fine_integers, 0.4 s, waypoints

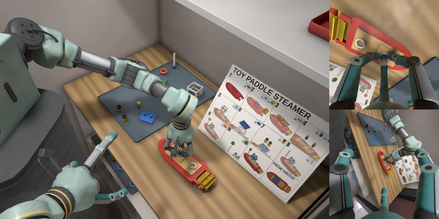R 368 -37 327, 7 84 -53, 96 8 26, 142, tips 0 -82 147, 71 41 147, -71 41 147. L 512 216 73, 0 -1 -100, -89 -46 0, 22, tips 0 19 147, 16 -10 146, -16 -9 146. Base. Camera 597 -318 881, -17 65 -74, 97 24 -1
36845,-3684,32695,-14724,-18454,-10859,14210,0,-8181,14669,7070,4080,14674,-7069,4080,14674,51198,21594,7281,26783,-16285,118,2176,0,1901,14663,1649,-951,14641,-1611,-929,14616,0,0,0

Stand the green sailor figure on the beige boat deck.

36832,-3687,32697,-14735,-18471,-10846,14210,0,-8180,14669,7068,4079,14675,-7068,4079,14675,51225,21540,8554,26783,-16287,116,2190,0,1891,14659,1657,-969,14637,-1617,-946,14612,-1,1,1
